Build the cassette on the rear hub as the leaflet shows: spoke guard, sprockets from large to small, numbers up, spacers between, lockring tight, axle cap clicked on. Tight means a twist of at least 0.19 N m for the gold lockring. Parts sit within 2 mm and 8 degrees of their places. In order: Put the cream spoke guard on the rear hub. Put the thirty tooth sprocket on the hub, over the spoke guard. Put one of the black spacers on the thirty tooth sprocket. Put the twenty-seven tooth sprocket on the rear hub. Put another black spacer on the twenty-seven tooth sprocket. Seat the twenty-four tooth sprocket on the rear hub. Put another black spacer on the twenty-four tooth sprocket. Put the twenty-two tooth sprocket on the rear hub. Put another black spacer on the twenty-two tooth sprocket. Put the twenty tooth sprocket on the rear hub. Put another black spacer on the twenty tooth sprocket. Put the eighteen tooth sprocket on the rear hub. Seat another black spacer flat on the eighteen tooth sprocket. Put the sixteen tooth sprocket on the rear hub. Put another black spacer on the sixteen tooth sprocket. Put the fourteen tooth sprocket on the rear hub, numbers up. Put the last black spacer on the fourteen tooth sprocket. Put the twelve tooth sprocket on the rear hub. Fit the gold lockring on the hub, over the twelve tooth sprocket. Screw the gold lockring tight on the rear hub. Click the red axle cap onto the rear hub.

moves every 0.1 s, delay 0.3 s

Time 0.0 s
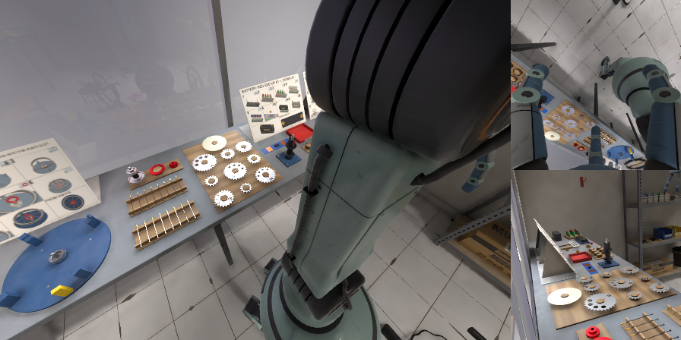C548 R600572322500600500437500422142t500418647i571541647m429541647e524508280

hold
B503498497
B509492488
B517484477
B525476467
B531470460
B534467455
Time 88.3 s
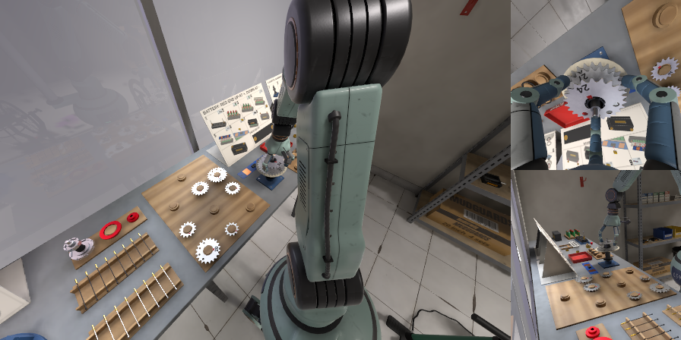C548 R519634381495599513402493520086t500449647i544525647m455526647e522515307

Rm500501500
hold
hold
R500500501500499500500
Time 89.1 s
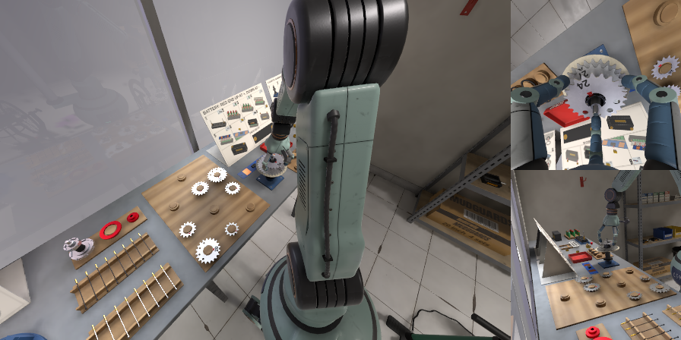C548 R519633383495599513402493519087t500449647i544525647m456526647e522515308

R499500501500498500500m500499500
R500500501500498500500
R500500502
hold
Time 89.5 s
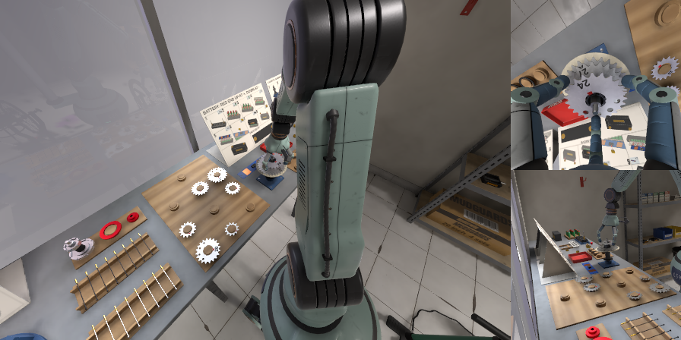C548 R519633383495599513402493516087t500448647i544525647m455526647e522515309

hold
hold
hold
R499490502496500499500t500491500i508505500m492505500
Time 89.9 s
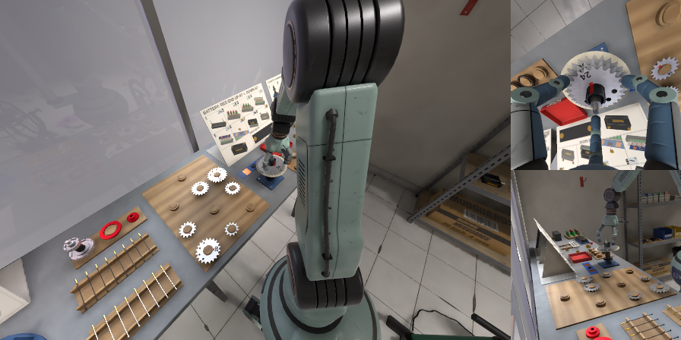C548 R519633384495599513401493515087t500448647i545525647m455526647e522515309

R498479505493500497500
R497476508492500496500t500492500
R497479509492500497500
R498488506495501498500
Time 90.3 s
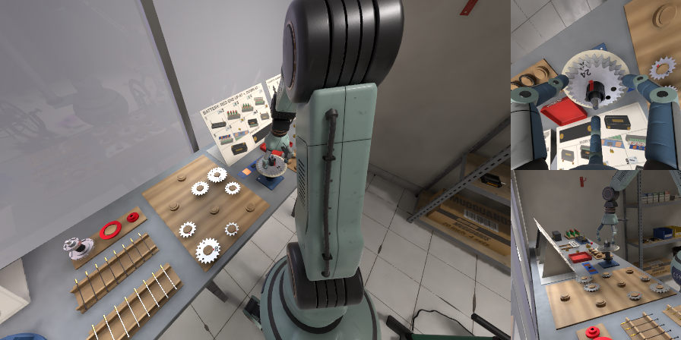C548 R518629385497600508401496515099t500442647i550528647m450529647e521515309

hold
R500499500
hold
R501500501t500509500i496498500m505497500
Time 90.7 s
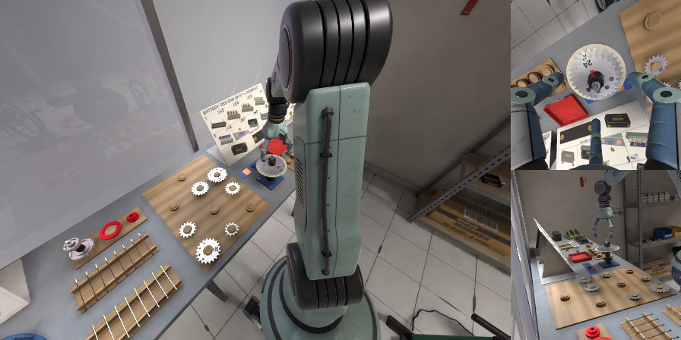C548 R518623387500600500401500516105t500439647i552530647m448530647e521517311

R507501507500499500500t500515500i491495500m510494500
R514501515499497500500t500513500i491495500m510494500
R523500526499495500500i490494500m510494500
R530500534500492500500i490494496m510494495
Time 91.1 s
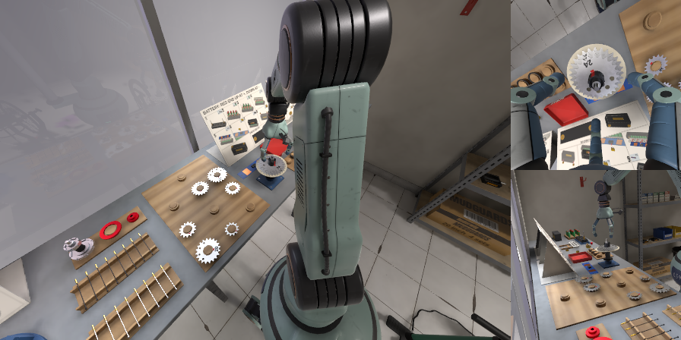C548 R518623388500600500401500516100t500443647i551529647m450529647e521517312

R533501537501490500500t500504499i490494493m510494492
R533502538501489500500t500510493i490494489m511494488
R533505537501489500500t500512489i491495489m504498494
R534510537500488500500t500511487i496498494m504498494
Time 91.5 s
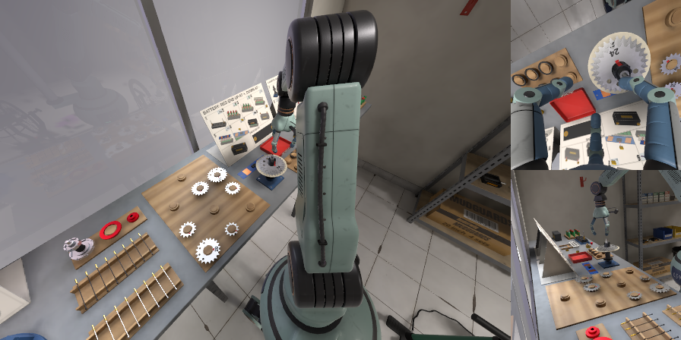C548 R529623399500600499400500506073t500453647i538522645m463521644e524521320

R531518534500488500500t500503495i497499496m502499496
R527527530501489500500t500500499
R519536522501490500500t500499501
R512542514501491499500t500501498
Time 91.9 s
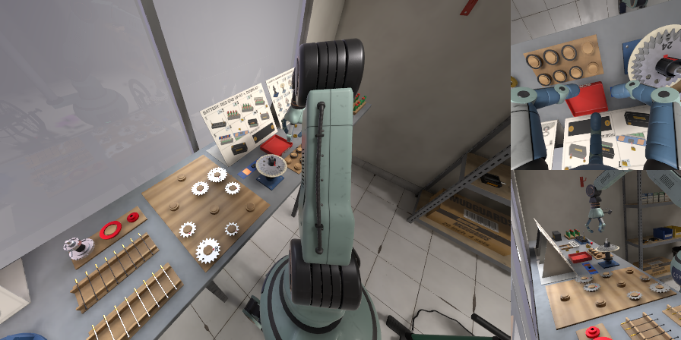C548 R545628417499600499401499486050t500467634i528516634m471517634e533534337

R507546509501493499500t500502499i498499499m502499499
R504546506501495500500t500502500i497498499m504498499
R502538503t500501499i500499500m500500501
R501524501i501500500m499500501
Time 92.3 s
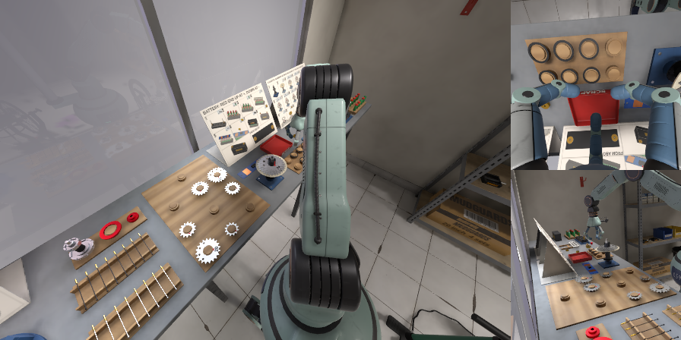C548 R551645424500600499404499473048t500467634i527516633m472516632e537546347

R500512500
R500504500
hold
hold
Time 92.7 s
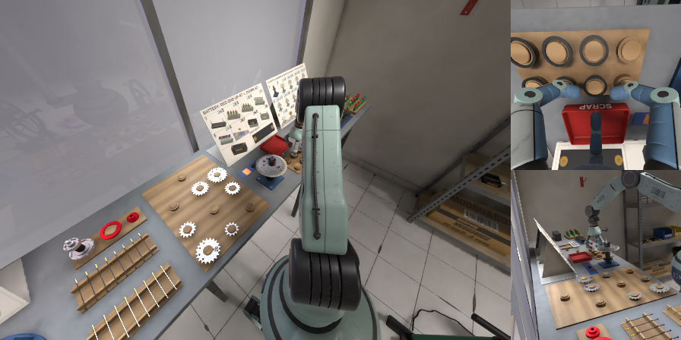C548 R552657425499600499404499471046t500468633i526515632m473515633e538551351

R500504500
R500509500
R500514500501500500500
R500516501
R500514500
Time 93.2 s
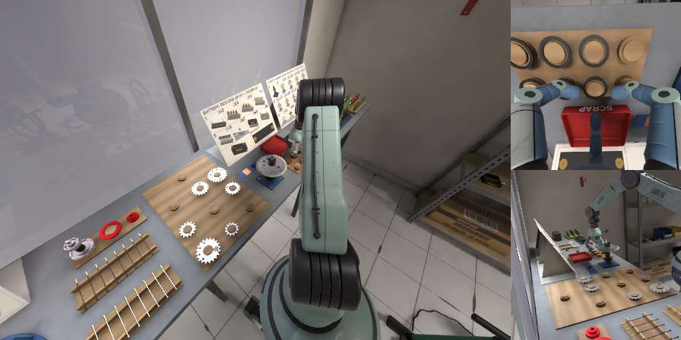C548 R552658425499600499404499471047t500468633i527515632m473515633e538552351

R500510500
R500505500
R500502500500499499500
hold
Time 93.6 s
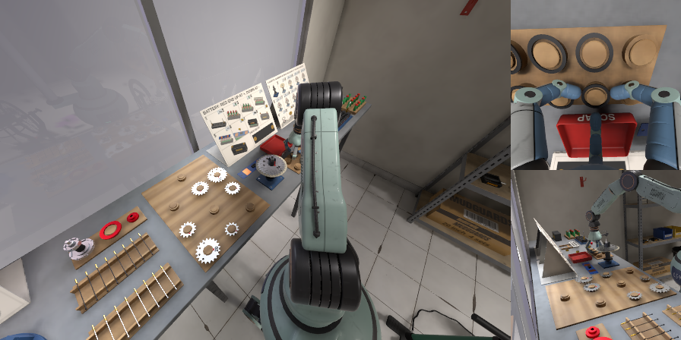C548 R552665425499600500404500471047t500468633i527515632m473515633e538555353

R500500500500500500500
Rt500504500i496498500m504498500
hold
Rm504498500
Rt500506500i496498500m504498500
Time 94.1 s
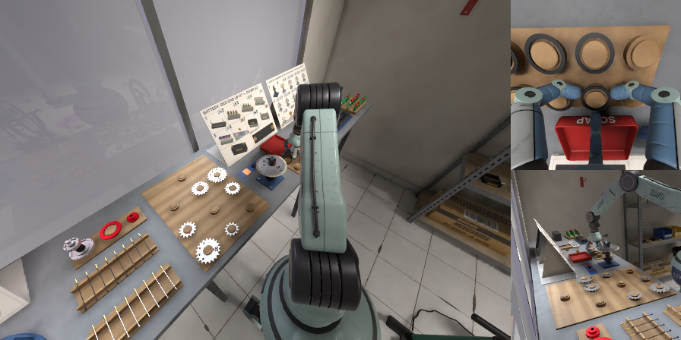C548 R552665425500600500404500471047t500468633i527515632m473515633e538555353

Ri496498500m504498500
Rt500501500i499499500m501500500
Rt500502498i497497498m504497498
hold
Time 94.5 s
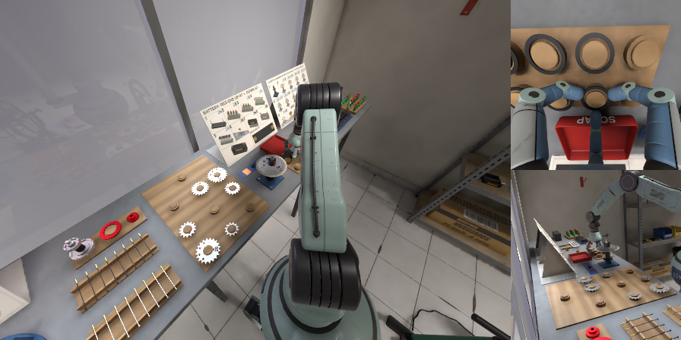C548 R552665426500600500404500471038t500473633i523514633m477513633e538555353

hold
Rm503498498
hold
hold
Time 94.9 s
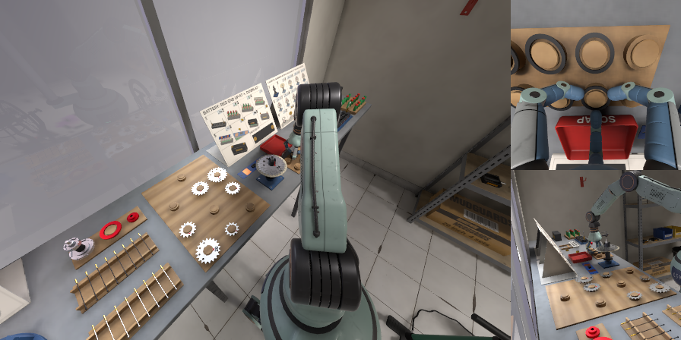C548 R552665425500600500404500471038t500473633i523513633m477513633e538555353

R500499500
R500498500
R500496500
R500494500
R500487500
R500477500
R498464498
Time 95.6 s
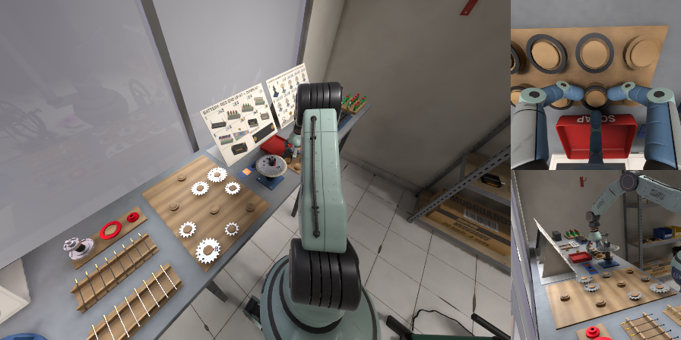C548 R552664425500600500404500471038t500473633i523513633m477513633e538554353

R496454495
R494449493
R492450490
R485457483
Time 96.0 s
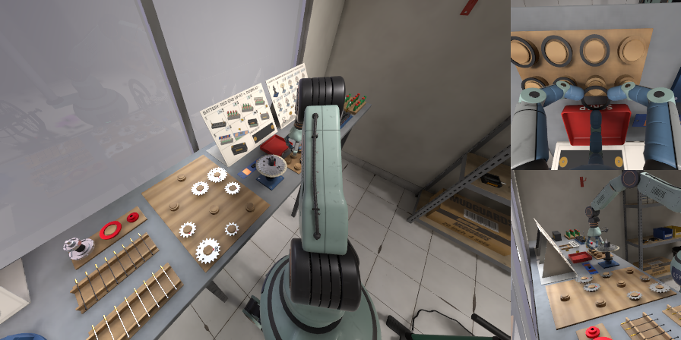C548 R552655425500600500404500471038t500473633i523513633m477513633e537550350

R478465475
R471475468
R467484464
R466493462
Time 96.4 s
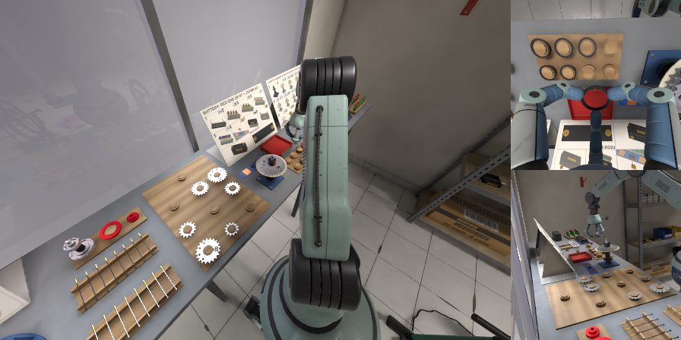C548 R548634420500600501404500471038t500473633i523513633m477513633e534537340

R465498461
R465500461i496499498
R466502463
R473509470
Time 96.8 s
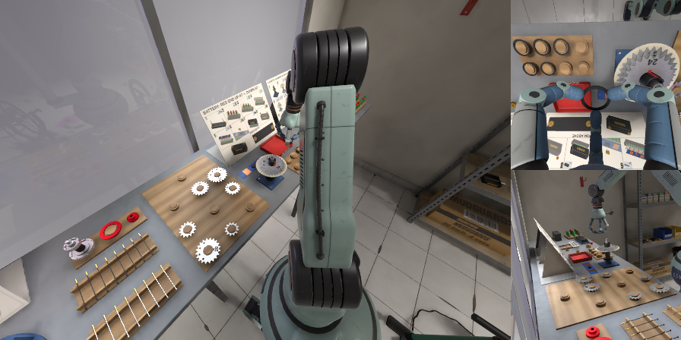C548 R534626405500600501404501471038t500473633i523513633m477513633e527525327

R481515479
R490519490t500502499
R497519497499500501500
R500513499
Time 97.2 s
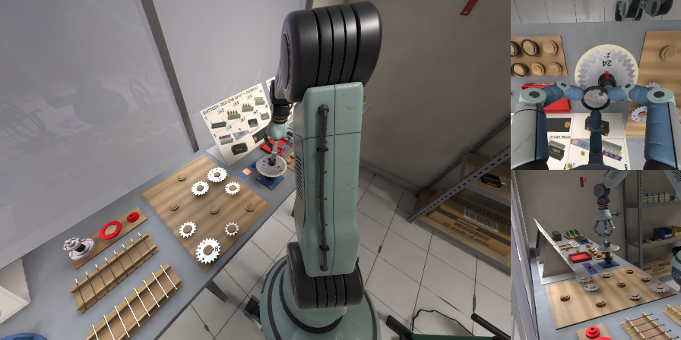C548 R520627390500600501404501471038t500473633i523514633m477513633e521518316

hold
R500500500
hold
hold
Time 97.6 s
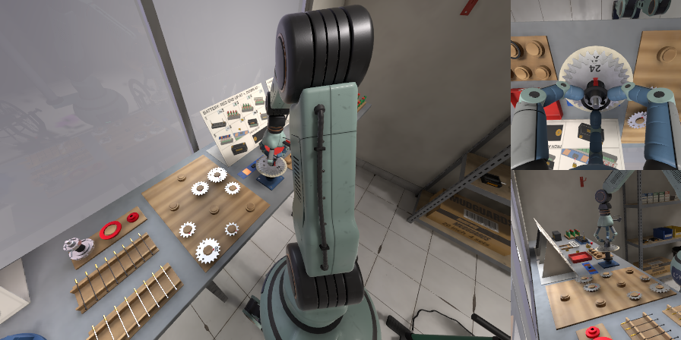C548 R518635387500600500404500471038t500473633i523514632m477513633e520520317

hold
R500501500
R500503500
R500505500
R500505500
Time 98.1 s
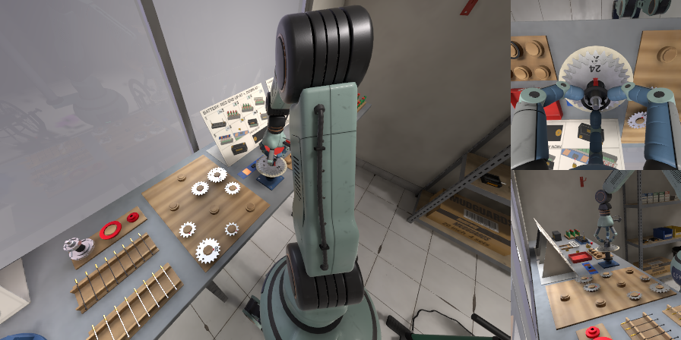C548 R518635387499600500404499471038t500473633i523514632m477513633e520520317

R500505500
R500505500
R499506500
R499506500
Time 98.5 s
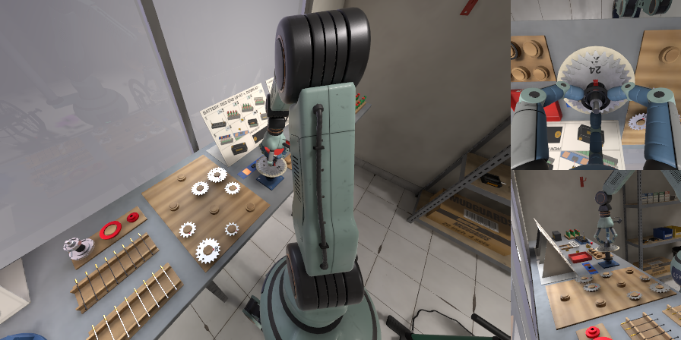C548 R518636387499600500404499471038t500473633i523514632m477513633e520520318

R500505500
R500505500
R500505500
R500506500
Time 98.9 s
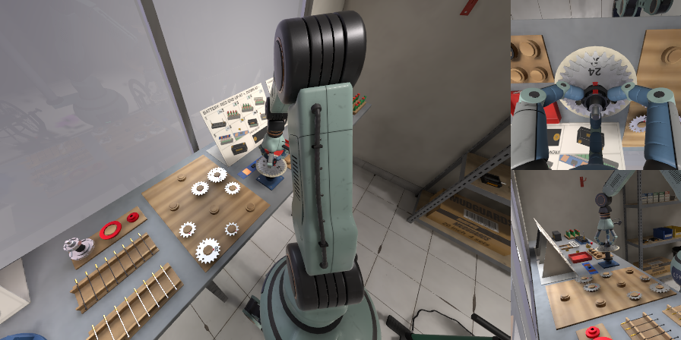C548 R517639387499600500404499471038t500473633i523513632m477513633e520521319

R500505500
R500503500
hold
hold
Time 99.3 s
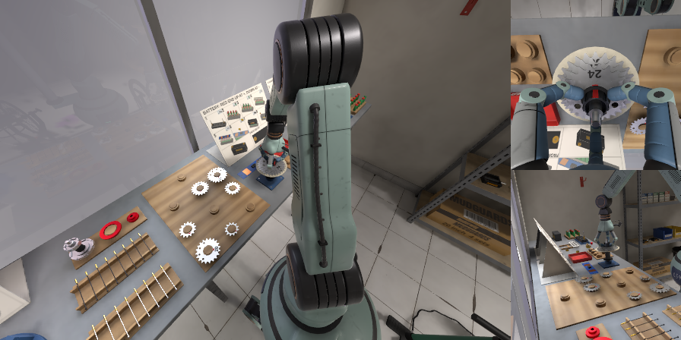C548 R518641387499600500404499471038t500473633i523514632m477513633e520522321

Ri498499499m502499499
Rt500501500i499500500m501500500
Rt500499500i501501500m499501500
Rt500496500i503502500m497502500
Rt500495500i504502500m496502500
hold
Rt500499500m498501500
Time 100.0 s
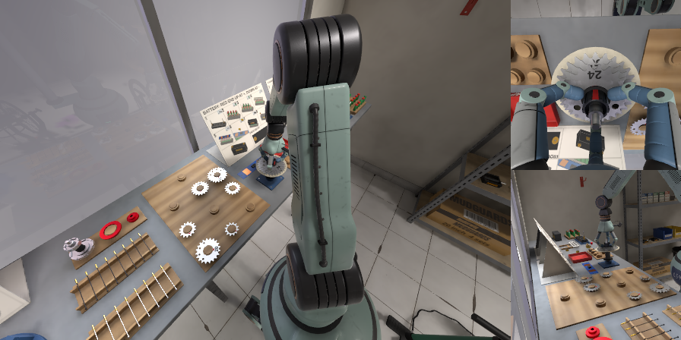C548 R518642387499600500404499471039t500472633i523514633m477513633e520522321

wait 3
R500499500
R500494500
R500486500
R500472500
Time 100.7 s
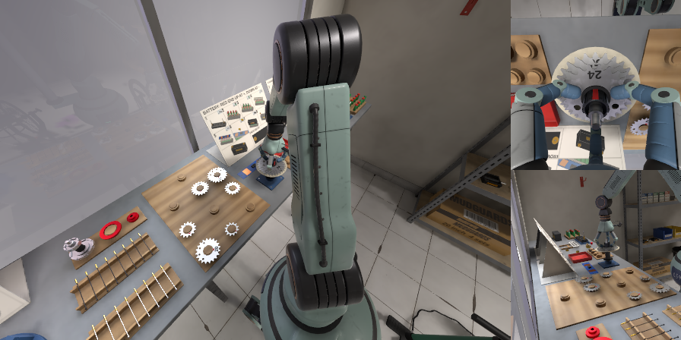C548 R518642387499600500404499471047t500468633i527516633m473515633e520522321

R500461500
R500464500
R500474500
R500486501
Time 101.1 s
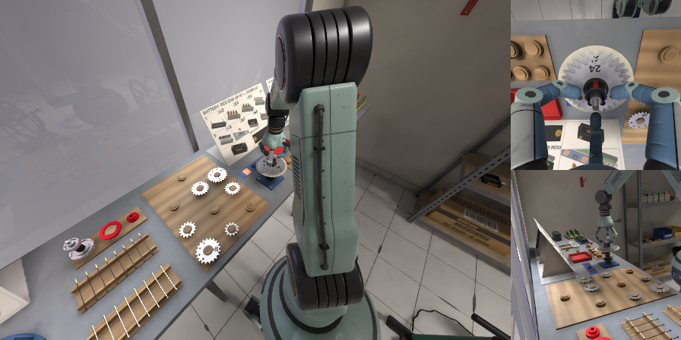C548 R518633387499600500404500471047t500468633i527516633m473516633e520520317

hold
hold
hold
R489500500t500497505i511506513m489506513
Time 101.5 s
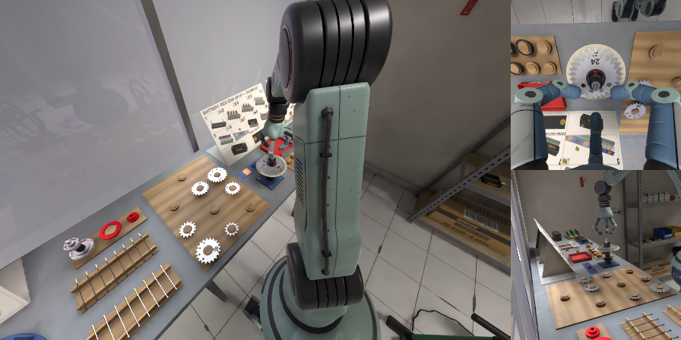C548 R518623387499600500404500471047t500468633i527516633m473516633e521517312

R475500501t500481513i521512514m479512514
R460500502t500474512i520511510m481511510
R450500502i515508503m486509503
R445501502
R444501502t500497500
